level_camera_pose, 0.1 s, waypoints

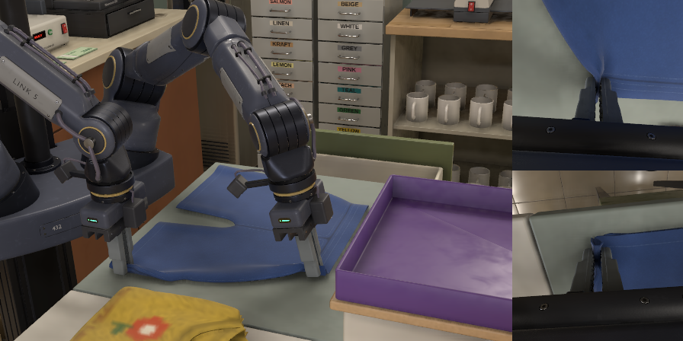R -232 585 995, 1 100 2, 38 -3 92, 8. L 63 583 963, 20 98 -7, 38 -2 92, 4. Base. Camera 760, -2 40 92, 100 4 0
R442646499501600502538497592008 L516646491520598493538498592004 B500500500

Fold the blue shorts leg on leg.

R442645499501600502538497592004 L516646491521598495538497592000
